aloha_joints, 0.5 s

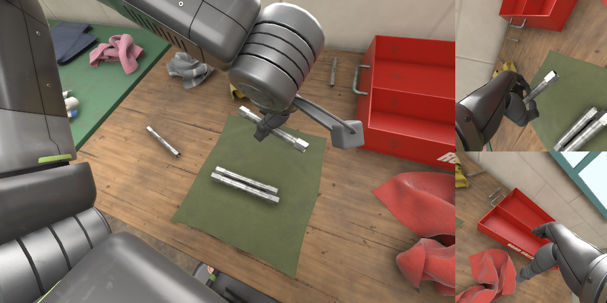R joints 122 60 -68 122 -94 96 -124, 459 -222 1003, 0 0 -100, 99 10 0, 96, tips 15 -12 123, 21 106 124, 4 106 125, -13 107 122, -28 104 102. L joints 148 30 -118 131 88 -73 78, 410 119 865, -14 31 -94, -96 20 20, 8, tips 18 -31 107, 18 -61 107, 7 -45 63, -10 -43 56, -22 -42 51. Torso joints 135. Base. Head 30 47. Camera 179 39 1191, 40 34 -85, 48 -87 -12
[2.576, 0.520, -2.065, 2.284, 1.537, -1.272, 1.359, 0.08, 0.018, -0.031, 0.107, 0.018, -0.061, 0.107, 0.007, -0.045, 0.063, -0.010, -0.043, 0.056, -0.022, -0.042, 0.051, 2.127, 1.041, -1.194, 2.128, -1.636, 1.677, -2.171, 1.00, 0.015, -0.012, 0.123, 0.021, 0.106, 0.124, 0.004, 0.106, 0.125, -0.013, 0.107, 0.122, -0.028, 0.104, 0.102, 0.135, 0.000, 0.000, 0.000, 0.523, 0.820]

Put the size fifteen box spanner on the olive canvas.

[2.584, 0.417, -2.040, 2.395, 1.653, -1.357, 1.761, 0.00, 0.018, -0.035, 0.104, 0.019, -0.055, 0.104, 0.007, -0.045, 0.063, -0.010, -0.043, 0.056, -0.022, -0.042, 0.051, 2.125, 1.042, -1.195, 2.128, -1.638, 1.676, -2.171, 1.00, 0.015, -0.012, 0.123, 0.021, 0.106, 0.124, 0.004, 0.106, 0.125, -0.013, 0.107, 0.122, -0.028, 0.104, 0.102, 0.136, 0.000, 0.000, 0.000, 0.523, 0.820]
